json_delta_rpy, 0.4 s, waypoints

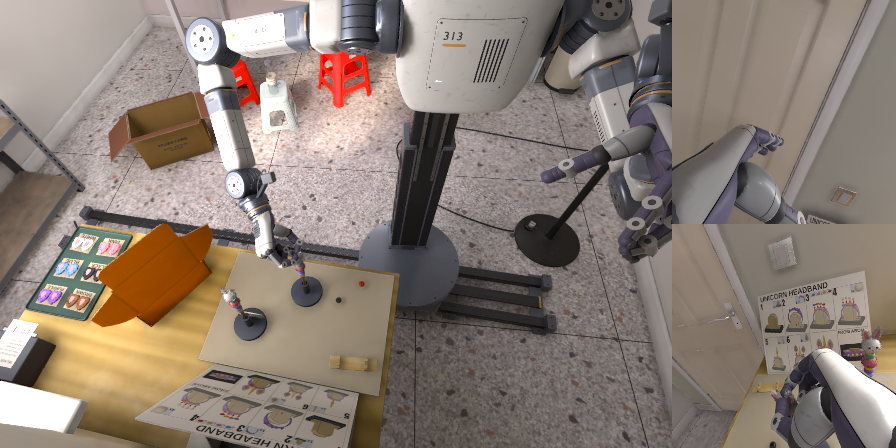R 414 -355 224, 20 77 -61, 97 -23 3, 0, tips 19 37 106, 19 52 108, 6 46 63, -10 43 56, -22 41 51. L 570 42 678, 42 -78 -46, -91 -34 -25, 96, tips 15 12 123, 21 -106 124, 4 -106 125, -13 -107 122, -28 -104 102. Base. Camera 833 -199 1032, -54 -8 -84, -7 100 -5

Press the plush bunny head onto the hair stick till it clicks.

{"right": {"position": {"x": -0.5, "y": -1.7, "z": -7.6}, "rotation": {"roll": -0.2, "pitch": 0.3, "yaw": 0.1}, "thumb": {"thumb_x": -1.2, "thumb_y": 3.9, "thumb_z": -1.6}, "index": {"index_x": 0.4, "index_y": -4.0, "index_z": -2.4}, "middle": {"middle_x": 0.0, "middle_y": -0.8, "middle_z": 0.6}, "ring": {"ring_x": 0.6, "ring_y": -0.4, "ring_z": -0.4}, "little": {"little_x": 0.5, "little_y": 0.0, "little_z": 0.0}}, "left": {"position": {"x": 0.7, "y": -0.8, "z": -0.5}, "middle": {"middle_x": 0.0, "middle_y": 0.1, "middle_z": 0.0}}, "base": {"forward": 0.0, "left": -0.1, "turn_left": 0.0}}
